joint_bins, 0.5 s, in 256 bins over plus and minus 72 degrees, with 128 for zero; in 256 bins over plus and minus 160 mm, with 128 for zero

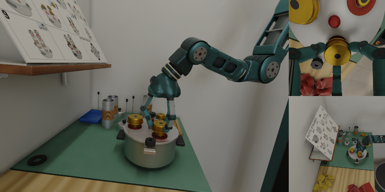R joints -19 18 88 -18 -69 -153, 526 120 151, 0 0 -100, -99 13 0, 51, tips 0 -33 153, 30 17 152, -29 17 153. Torso joints 827. Base. Camera 576 568 341, 2 -97 -22, -100 -4 7

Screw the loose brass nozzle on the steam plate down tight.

122 135 117 102 108 178 58 128 134 126 120 124 125 136 123 125 128 128 128 128
